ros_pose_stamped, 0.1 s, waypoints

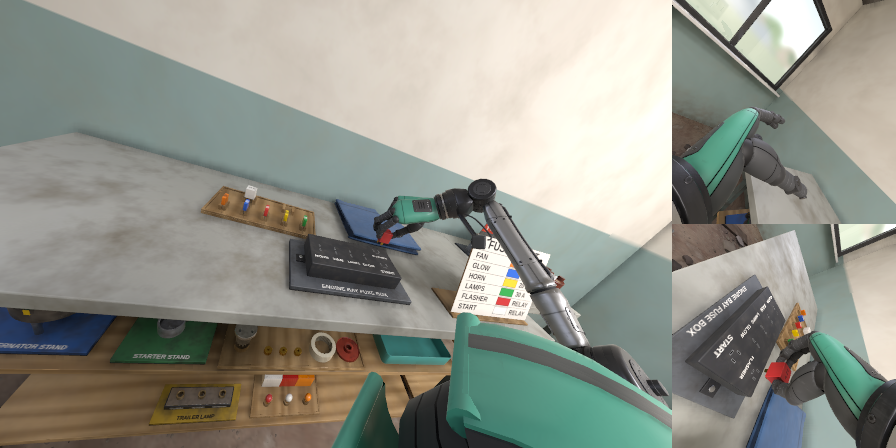R 325 -627 875, 34 -34 -88, 73 69 1, 23, tips 15 29 124, 24 66 125, 6 66 125, -10 43 55, -22 42 51. L 566 79 1001, 77 -64 -2, -63 -75 -20, 96, tips 15 12 123, 24 -105 124, 6 -106 125, -10 -40 66, -21 -39 60. Base. Head -59 14. Camera 236 -81 1094, 35 -84 -42, -78 -51 35
right_pose: {position: {x: 0.3248, y: -0.6269, z: 0.8750}, orientation: {x: 0.384, y: 0.889, z: -0.093, w: 0.231}}
right_gripper: {position: 0.0225}
right_thumb: {thumb_x: 0.0152, thumb_y: 0.0286, thumb_z: 0.1239}
right_index: {index_x: 0.0239, index_y: 0.0664, index_z: 0.1251}
right_middle: {middle_x: 0.0062, middle_y: 0.0659, middle_z: 0.1252}
right_ring: {ring_x: -0.0105, ring_y: 0.0432, ring_z: 0.0555}
right_little: {little_x: -0.0221, little_y: 0.0419, little_z: 0.0509}
left_pose: {position: {x: 0.5663, y: 0.0785, z: 1.0010}, orientation: {x: 0.643, y: -0.309, z: 0.679, w: 0.172}}
left_gripper: {position: 0.0960}
left_thumb: {thumb_x: 0.0151, thumb_y: 0.0123, thumb_z: 0.1230}
left_index: {index_x: 0.0239, index_y: -0.1054, index_z: 0.1244}
left_middle: {middle_x: 0.0059, middle_y: -0.1062, middle_z: 0.1253}
left_ring: {ring_x: -0.0101, ring_y: -0.0403, ring_z: 0.0662}
left_little: {little_x: -0.0213, little_y: -0.0395, little_z: 0.0597}
base: {forward: 0.0000, left: 0.0000, turn_left: 0.000}
head: {pan: -1.037, tilt: 0.241}

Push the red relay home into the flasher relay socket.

right_pose: {position: {x: 0.3251, y: -0.6267, z: 0.8703}, orientation: {x: 0.383, y: 0.890, z: -0.092, w: 0.228}}
right_gripper: {position: 0.0086}
right_thumb: {thumb_x: 0.0175, thumb_y: 0.0500, thumb_z: 0.1165}
right_index: {index_x: 0.0227, index_y: 0.0566, index_z: 0.1222}
right_middle: {middle_x: 0.0058, middle_y: 0.0558, middle_z: 0.1212}
right_ring: {ring_x: -0.0102, ring_y: 0.0429, ring_z: 0.0556}
right_little: {little_x: -0.0216, little_y: 0.0416, little_z: 0.0513}
left_pose: {position: {x: 0.5668, y: 0.0790, z: 1.0010}, orientation: {x: 0.639, y: -0.311, z: 0.683, w: 0.168}}
left_thumb: {thumb_x: 0.0150, thumb_y: 0.0120, thumb_z: 0.1231}
left_index: {index_x: 0.0231, index_y: -0.1057, index_z: 0.1242}
left_middle: {middle_x: 0.0050, middle_y: -0.1062, middle_z: 0.1253}
left_ring: {ring_x: -0.0105, ring_y: -0.0408, ring_z: 0.0663}
left_little: {little_x: -0.0215, little_y: -0.0388, little_z: 0.0603}
base: {forward: -0.0001, left: 0.0000, turn_left: 0.001}
head: {pan: -1.031, tilt: 0.248}
